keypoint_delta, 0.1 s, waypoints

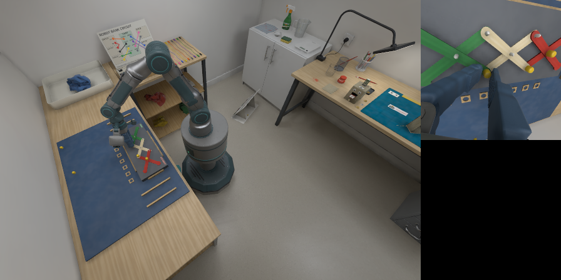R -503 883 568, 10 96 -27, 33 -29 -90, 19. Base. Camera 1778, -2 83 56, 100 2 0

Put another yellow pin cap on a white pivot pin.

R500495501500499499500498500 B501500501
